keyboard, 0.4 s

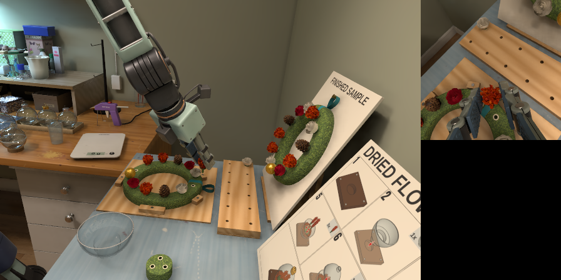R 4 327 635, 39 82 43, 75 0 -67, 28. Camera 410, 3 40 92, 100 -7 0

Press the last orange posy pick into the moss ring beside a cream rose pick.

> a5 f2 s2 x11
